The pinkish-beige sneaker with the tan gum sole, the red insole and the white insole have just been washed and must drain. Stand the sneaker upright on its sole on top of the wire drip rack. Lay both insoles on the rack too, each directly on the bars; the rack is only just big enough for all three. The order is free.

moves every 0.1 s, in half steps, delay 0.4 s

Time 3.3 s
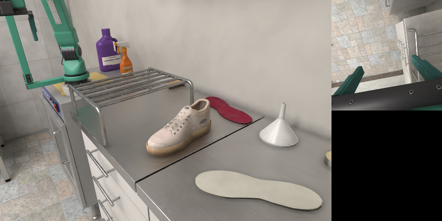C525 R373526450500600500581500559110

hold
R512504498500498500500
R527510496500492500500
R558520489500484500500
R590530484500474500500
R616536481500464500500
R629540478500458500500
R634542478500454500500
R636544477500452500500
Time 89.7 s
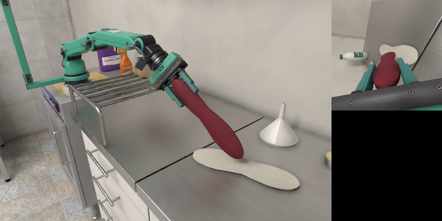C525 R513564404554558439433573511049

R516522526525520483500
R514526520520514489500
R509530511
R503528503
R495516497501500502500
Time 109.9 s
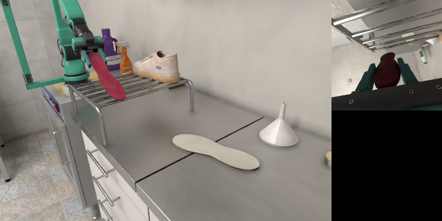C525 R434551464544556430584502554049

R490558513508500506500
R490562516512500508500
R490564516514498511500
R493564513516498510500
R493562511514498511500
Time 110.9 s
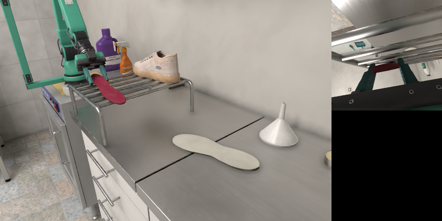C525 R431570467540565435583503555049

R500504500501500502539
R502500499
hold
hold
hold
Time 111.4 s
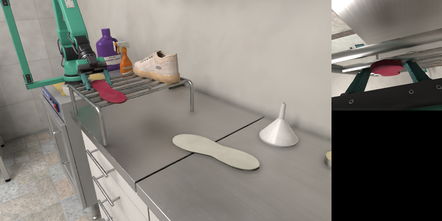C525 R431575468539567437583504555094

hold
R501488502500500500508
R503474500498498501500
R511448494494490508500
R521426485487482513500
R534416469478470523500
R546420455470460532460
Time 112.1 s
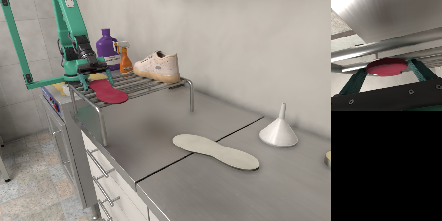C525 R431574468539567437583504555102

R553434441466454541460
R558448435464452542460
R561460432463452543460
R562470431463452543460
R564478430463452543460
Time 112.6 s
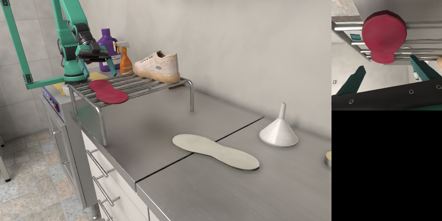C525 R437559463542564436570522568098

R566484429464452545473
R567488430463452546500
R568494432463454546500
R569498433463454546500
R571502432464454545500
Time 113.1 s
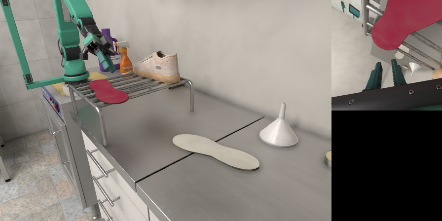C525 R450552449545561434532557575014

R572506436464454545500
R573508438464454545500
R574512442463454546500
R575518444463454546500
R576522448465454546500
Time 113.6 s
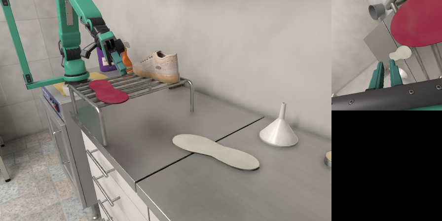C525 R464551434547559434487578561014

R578528450465454546500
R577532455465454546500
R577538458465454546500
R578544462467454545500
R579550467467452545500
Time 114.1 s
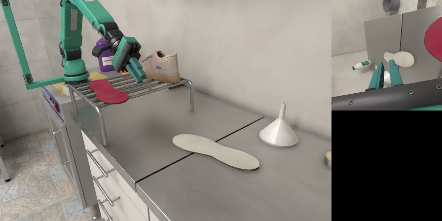C525 R480555423549558435445579529014

R578558472467452545500
R578566478468452547500
R577576484470452545500
R575588485470452545500
R571602492474454541500
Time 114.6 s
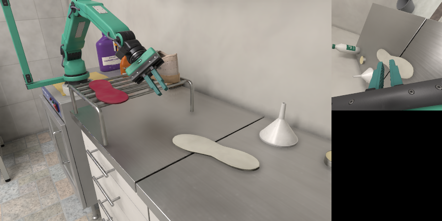C525 R496563414551560438419558489014

R562612496479458540500
R546610499487468531500
R530602502493476523500
R518580503497486515500
R508556504
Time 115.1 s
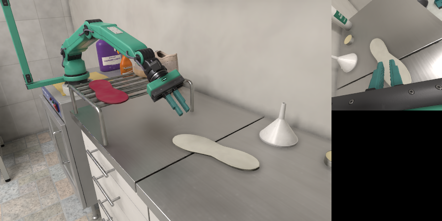C525 R511580411552564443416525452014

R504532502501498504500
hold
hold
R500500500
hold
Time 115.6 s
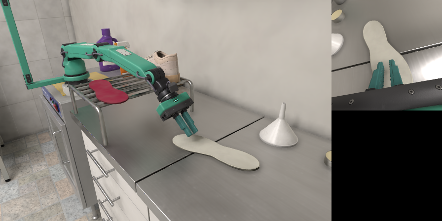C525 R516598411550569447421511440014

hold
R498510501
R498520501
R498526501
R500524500
R500518500
R500512500
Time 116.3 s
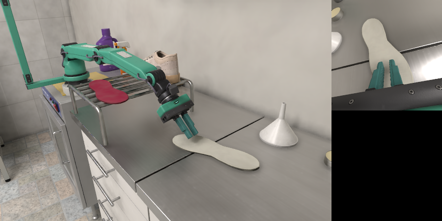C525 R516599412549569448421511440014

R500506500
hold
hold
R497506505504500502500
R494506508507502505500
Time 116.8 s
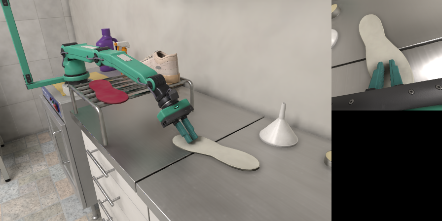C525 R516603412550569448421511440014

R486508514513504507500
R481508521518504509500
R476508525520506512500
R475506526520506512500
R481506521516504510500
hold
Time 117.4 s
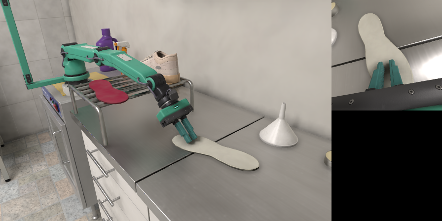C525 R515604412548571449420511441014

hold
hold
hold
R494506508507502502500
R485506517512506506500
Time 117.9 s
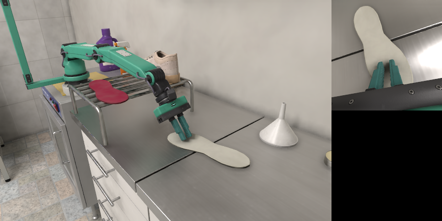C525 R511604416541580456418512445014

R472508528520508512500
R462508539530512517500
R453508546533514522500
R449508552536516522500
R448508553533516522500
R450508549529516520500
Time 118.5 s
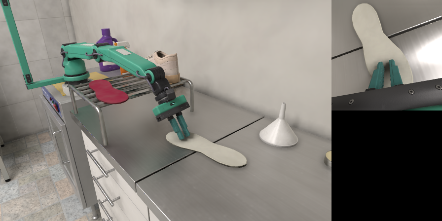C525 R509604418538583459416513447014

R459508538524512517500
R470504530519510513500
R481496518510504510500
R490486510505498506540
R498482507499484506540
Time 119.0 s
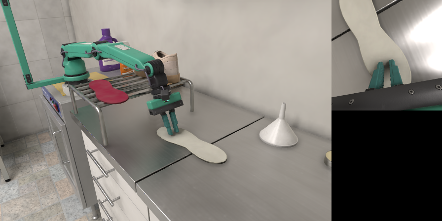C525 R499605428521595478409511460014

R501480507497472505540
R499488508495466507540
R499494508496466508540
R499498506498476504540
R500498503500488503530
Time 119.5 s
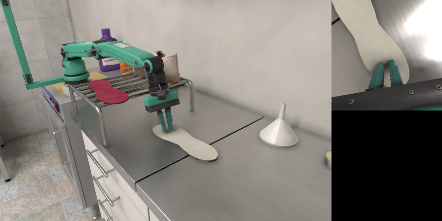C525 R496603431516597483408508461020

hold
R500500500
R500502500500500500500
hold
hold
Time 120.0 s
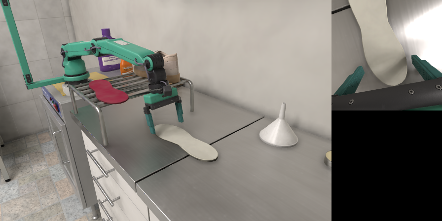C525 R496602433515598484418503443110

hold
R503506497499500498500
R506514495497500497500
R506524495
R505526496
R502522499
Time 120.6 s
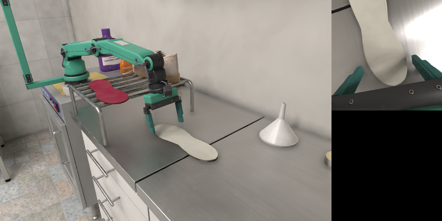C525 R496602433515598484418503443110

hold
hold
hold
R500506500500500500460
R500506500500500500460
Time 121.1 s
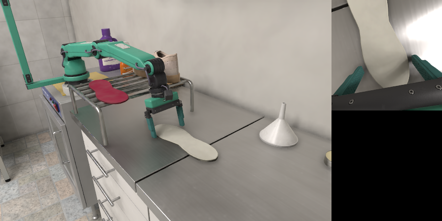C525 R496606432516597483418504443110

R500506500500500500460
hold
hold
hold
R505504503500500500464
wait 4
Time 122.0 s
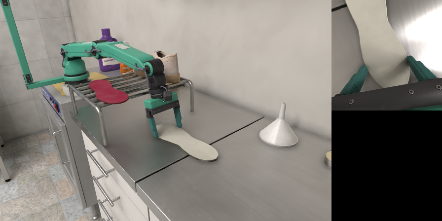C525 R496606431516597483418504443089

hold
R498494501500498500500
R502482499499498498460
R510474487492500494460
R522472470487504487461
R537480454479504478500
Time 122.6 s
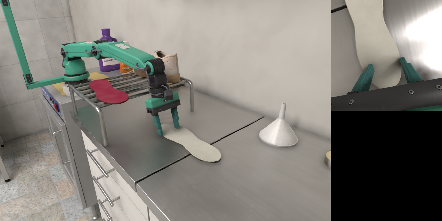C525 R497606432516597483418504443060

R553486444473504473500
R560492441469504468500
R563498441467504465500
R558506445468502467500
R550512451469502468500
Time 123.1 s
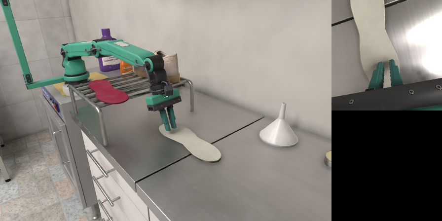C525 R500602428522595477417505444014

R538518464475502476500
R524520478485500484500
R511516491
R500508500500500500500
R484510515510500510500
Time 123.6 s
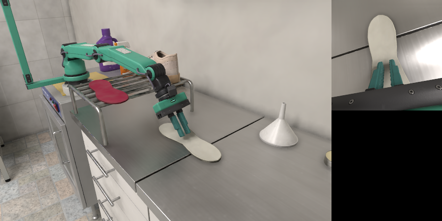C525 R511602417541581457418511444014

R472510528518500519500
R457510543526498525500
R448510550531498532500
R442510555532498533500
R439508558533498535500
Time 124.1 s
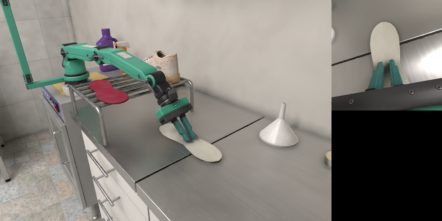C525 R514604414545575452419513443014

R437508559532498533500
R437508556531498532500
R445508547527498527500
R456504538522498521500
R471494524
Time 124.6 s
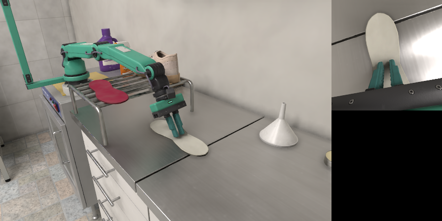C525 R503605425527592471417507444014

R483484514508500506540
R492480506503500503540
R498480501501500502540
R498490501500500500540
R500496500500500500538
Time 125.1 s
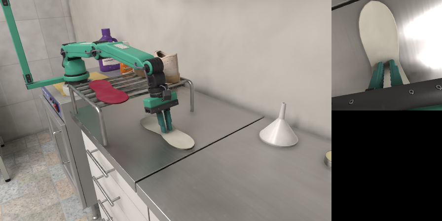C525 R494605432514598485417503444014

R500498500
hold
hold
R507512499499502498500
R514522499496504495500
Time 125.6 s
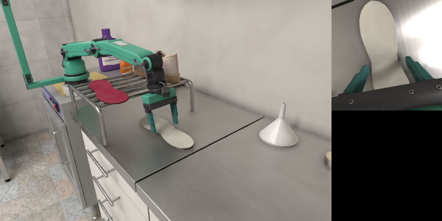C525 R493602433513598486417503444092

R516530500
R510526500497504497500
R504518502
R501510502
hold
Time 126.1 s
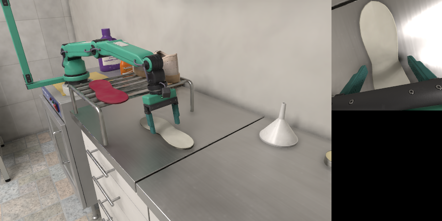C525 R494603433513598486417503445092

hold
hold
R501508502500500500488
hold
hold
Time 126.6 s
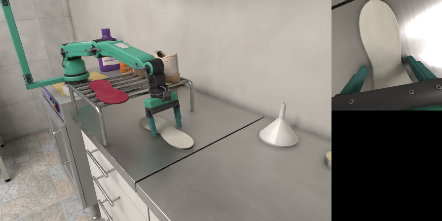C525 R495606432515598484416504446092

hold
R505508503500500500468
hold
hold
hold
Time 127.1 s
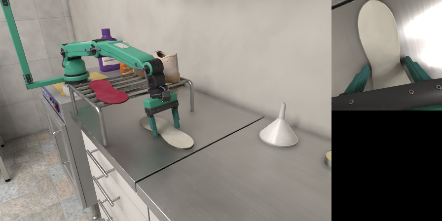C525 R495606432515598484416504446080

R505508506
hold
hold
hold
hold
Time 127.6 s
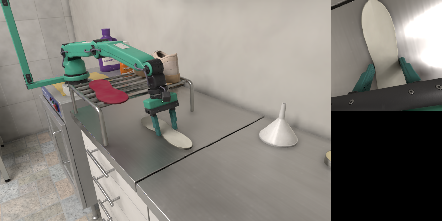C525 R495606432515598484416504446054

R503500500
R506488498499500498500
R511468488493500495500
R519442479488500489500
R528422467482500484500
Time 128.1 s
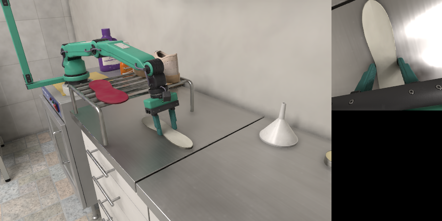C525 R495606432515598484416504446051

R534412462478500479500
R538404458475500476500
R538402458475500476500
R537398460475500476500
R534396462475500476500
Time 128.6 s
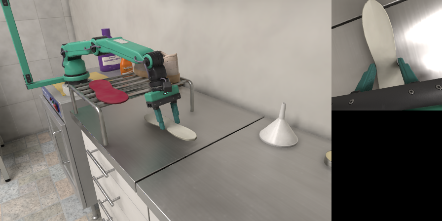C525 R499597429521595478416506446051

R529394469477500478500
R524394475479500481500
R516392482482500484500
R511392488484500487500
R503396497488500489500
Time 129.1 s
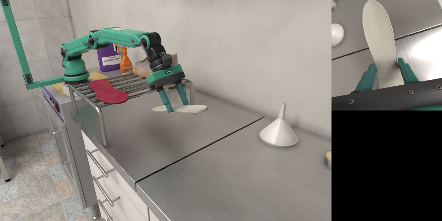C525 R506577421536585462417510445051

R497406503491500492500
R495426507
R495450507
R497472503499500498500
R498488501
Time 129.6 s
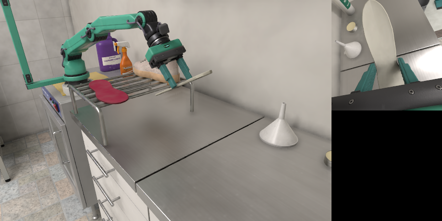C525 R509555418545576452419512443051

hold
hold
hold
R492500509503500503500
R482500522508500506500
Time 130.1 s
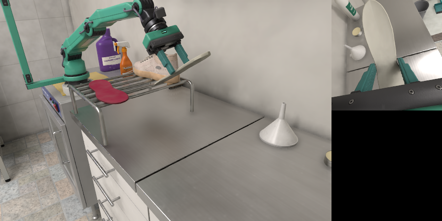C525 R508547419546574451419513443051

R461500544513500513500
R443506567520500518500
R427510585523500522500
R418518595527500524500
R414526601527500524500
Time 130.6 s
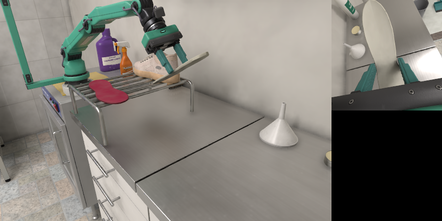C525 R506547421544576453419512443051

R413532602525500524500
R414538601523500522500
R416540599522500521500
R417544598520500518500
R417546598518500516500
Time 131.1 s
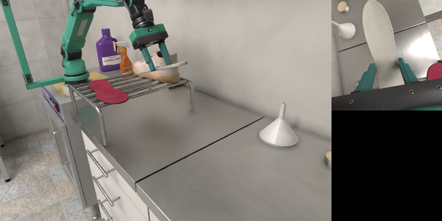C525 R491550438532589466417509445051

R421550596514500514500
R427552591512500511500
R438554579509500508500
R449552564508500506500
R465546546
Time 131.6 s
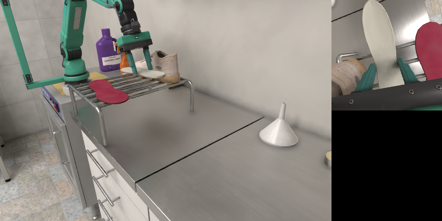C525 R473559460520596480416506446051

R479538528
R490526516
R495518507500500500532
R498510504
hold
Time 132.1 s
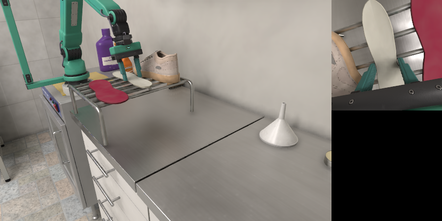C525 R463569472516598484416505446051

hold
R500500500
hold
hold
hold
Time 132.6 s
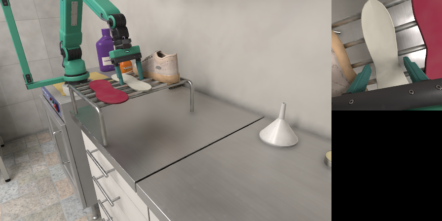C525 R462572474516598484416505446082

R494482505
R486464514501500502500
R467436532503500503500
R449418552505500506500
R432408568510500510500
R421408580513500513527
R417408585515500516500
R417408585515500516500
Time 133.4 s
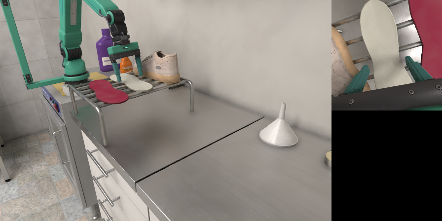C525 R460567476515598485416505446083

R424406578515500516500
R432410568514500514500
R449426552512500511500
R467446535
R482468520
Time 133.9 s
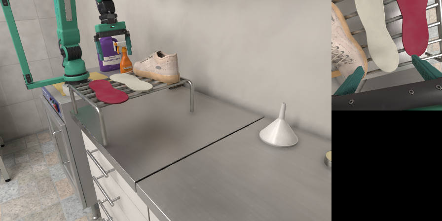C525 R443546492506600494416502446110

hold
hold
hold
hold
hold
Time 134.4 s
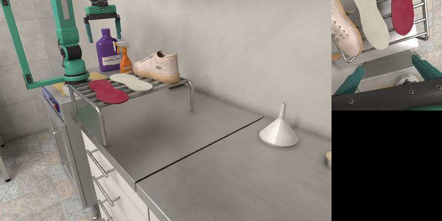C525 R435534501501600499415500447110

hold
hold
hold
hold
hold
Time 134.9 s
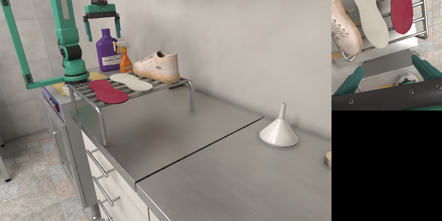C525 R434533501500600500416500447110

hold
hold
hold
hold
hold
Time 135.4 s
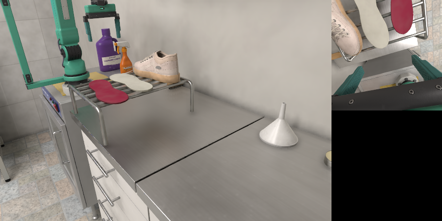C525 R434533501500600500416500447110

done
